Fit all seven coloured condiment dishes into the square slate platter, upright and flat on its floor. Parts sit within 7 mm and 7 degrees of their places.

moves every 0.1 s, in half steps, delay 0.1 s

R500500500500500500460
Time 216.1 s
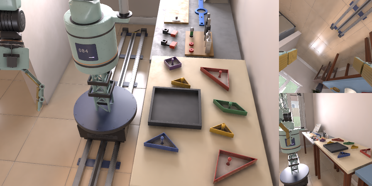C544 R372688423495578438587534536176e390515523

R513498495499494503460
R534498487498484508460
R563496477497470515460
R587496471498458520460
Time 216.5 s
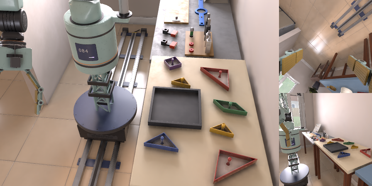C544 R377688421496578437582538543140e391515523

R603494471496452521460
R607494473493450520460
R607494477491448521460
R608496479491448521460
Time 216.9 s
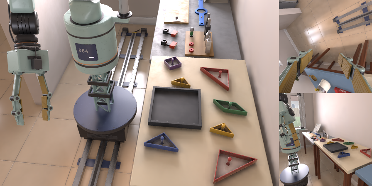C544 R398687415505576435555552565083e400516520

R611498484490450519461
R610498487489450518500
R611498492489450518500
R609498497489450518500
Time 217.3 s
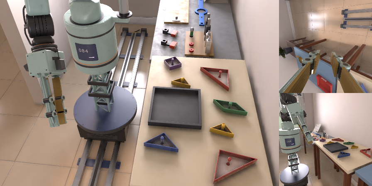C544 R421686411516574435519563575037e409517518

R611500501489452518500
R610502503488452516500
R611504508487450517500
R609502513487450517500
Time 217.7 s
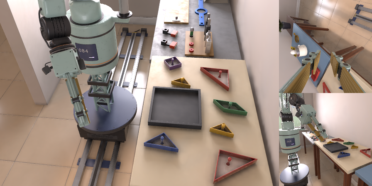C544 R445686411528572437484569571037e418518516

R609502518486452515500
R609506520487452514500
R606508524487452514500
R607508529485452513500
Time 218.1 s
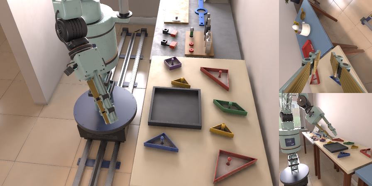C544 R468687415539571441452570553037e427520514

R606508531484452512500
R603510535484454512500
R604512540485454511500
R601512543485454511500
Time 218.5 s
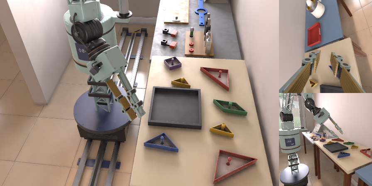C544 R488688421548570447433568529037e436522513

R599514547484454512500
R596516551483454510500
R596518555484452509500
R590518556484454509500
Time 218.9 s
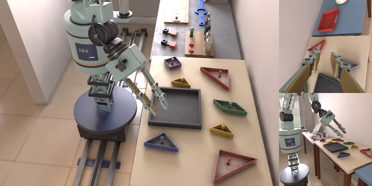C544 R512692432558569457421561492037e446524513

R591518561483454507500
R588520565485454506500
R585522567484454505500
R582522570482454506500
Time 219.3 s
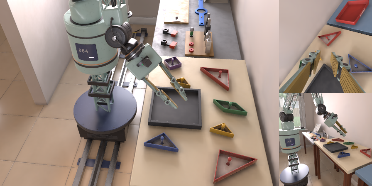C544 R531696445565569469425552459037e457528512

R580522571484456505500
R578524575483456503500
R573526578483454503500
R569526580485454502500
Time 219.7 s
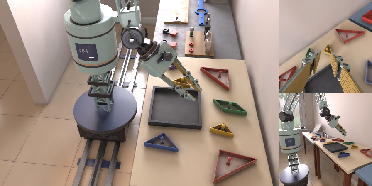C544 R548701460570569481441541431037e467532513

R567526584484456500500
R563528586484456500500
R560526588484456500500
R558526589486454499500
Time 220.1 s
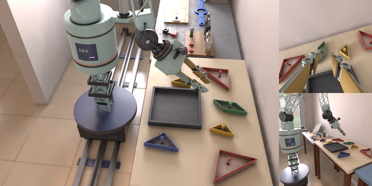C544 R561706475572569493462531413037e478536514

R555528591485456497500
R551530593485456497500
R546528596485456495500
R543528598485456495500
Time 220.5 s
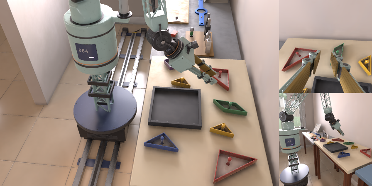C544 R574712497572569510496518402037e489541517

R538528598487456494500
R536528599487454494500
R530528589489458493500
R522522578492466493500
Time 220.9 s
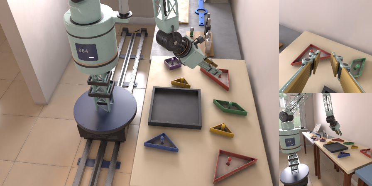C544 R583718518569568525528506404037e501546520

R512514558495476496500
R507512540496482498500
R503508521499490498500
R502502508
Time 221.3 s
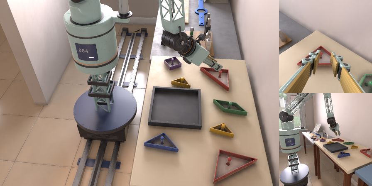C544 R586721530566567532544500410037e507550523

hold
hold
R500502500
R510516510
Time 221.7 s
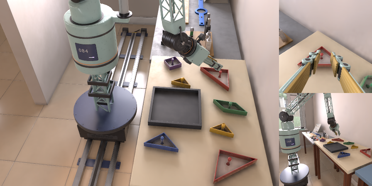C544 R586721530566567533544500410037e508551523

R522530522
R530538529
R529536530
R526530524
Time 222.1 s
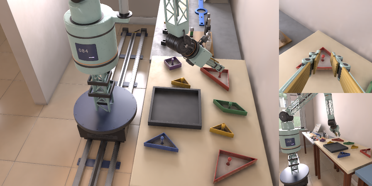C544 R591728535566567534545501411037e513555524

R521528520
R515526514
R512528509
R510526506
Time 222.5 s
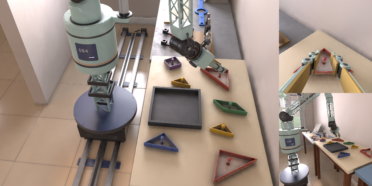C544 R595733538566567534545501411037e520561525

R509522504
R506516503
R504510502
R503506501
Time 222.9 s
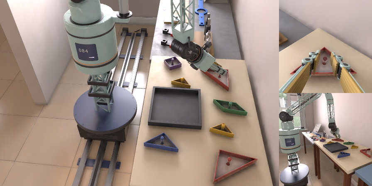C544 R597738539566567534545501411037e523565525

hold
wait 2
R500500500500500500463
R500500500
hold
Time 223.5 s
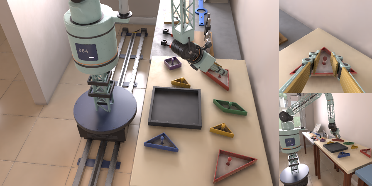C544 R597739540566567533544501410037e524566525

hold
hold
hold
R500498500
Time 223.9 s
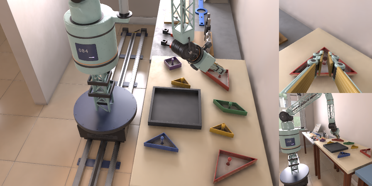C544 R597739540566567533545501411014e524566525

R499484498
R497466499
R490446494
R480436486498504501500
R452442470500512500500
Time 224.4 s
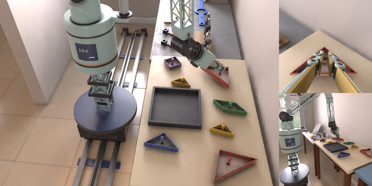C544 R596732539567567533544500410014e520560527

R429458453500518500500
R413478442502520499500
R410494441502520499500
R409502439502522499500
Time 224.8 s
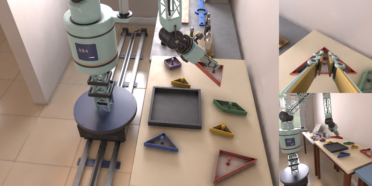C544 R582723530570567524533500406014e508550524

R408502440501524502500
R407500438501524502500
R409502439501522502500
R409502439501522502500
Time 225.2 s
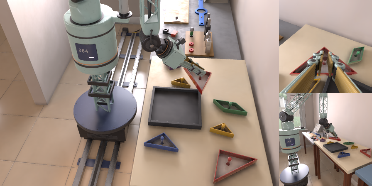C544 R563723517574566512516500401014e496549513

R408502440501524502500
R408500440499524503500
R409502439499524503500
R408502437501524502500
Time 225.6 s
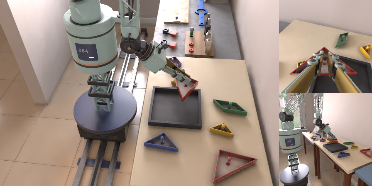C544 R543723504575566499499500400014e481549503

R408502437501524502500
R417506444501522502500
R428512451499520503500
R448524463499516503500
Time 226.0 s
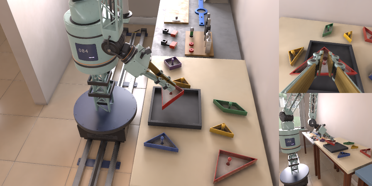C544 R524723492574566488483501402014e466549494

R468530477
R487526489500504500500
R496518498
hold
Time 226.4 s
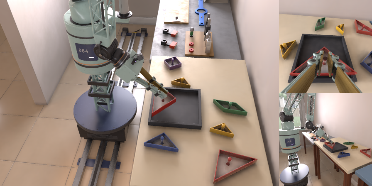C544 R516728487572567482476501403014e460555487

hold
hold
hold
hold
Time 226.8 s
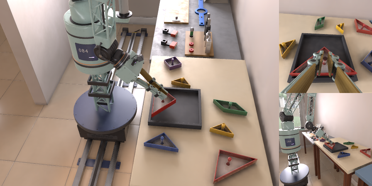C544 R516730487572567482475501403014e461556487

R500504500
R499508498498502501500
R499510498
R498510501
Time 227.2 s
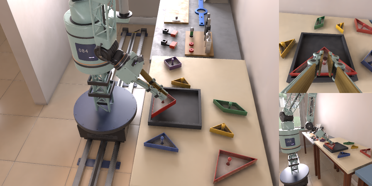C544 R516731486572567481475500403014e461557486

R498510501
R500508500
R498508501
R498510501
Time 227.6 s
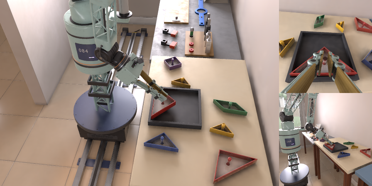C544 R516733486572567481474500403014e462560485

R497510499
R497510499
R497508499
hold
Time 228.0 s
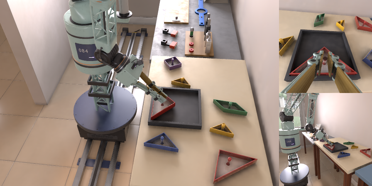C544 R516735486572567481474500403014e462562483

hold
R501500502
hold
hold
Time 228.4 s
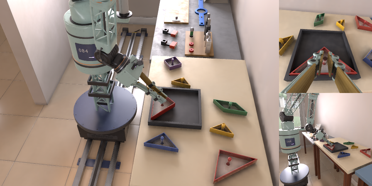C544 R516736487572567481474500403014e462563483

R500500500500500500522
hold
hold
hold
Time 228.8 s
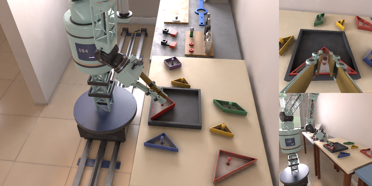C544 R516736487572567481474500403027e463563483

hold
hold
R500498500
R501482497
R506466494500504500500
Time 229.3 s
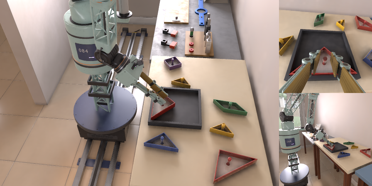C544 R516735486572567481474500403036e463563483

R520460479500514500500
R535466461500526500500
R546478448500534500500
R552488442497538499500
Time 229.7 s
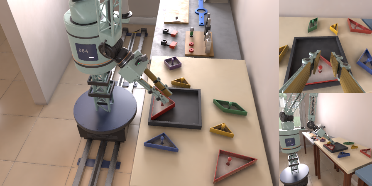C544 R521728481569567473462501407036e466555490

R556498440497542499500
R555500438497542499500
R554500441496542500500
R553500439496544500500
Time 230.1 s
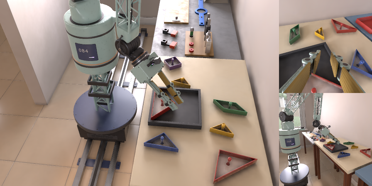C544 R532727468560566455438502421036e482553500

R556502440496544500500
R556500440497544502500
R554500441495544503500
R555498443495544503500
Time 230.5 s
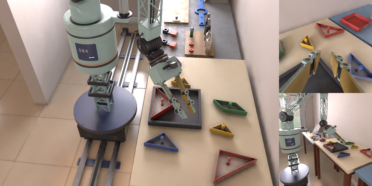C544 R543727455544566439418502443036e499554511

R556500440497544502500
R556500440496542500500
R553500444496540500500
R552502447497540502500
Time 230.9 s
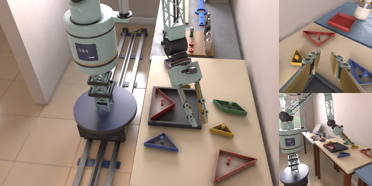C544 R555727442524565428405501469036e512557521

R551500448497538502500
R551500448497536502500
R548500447496536500500
R549500449496534500500
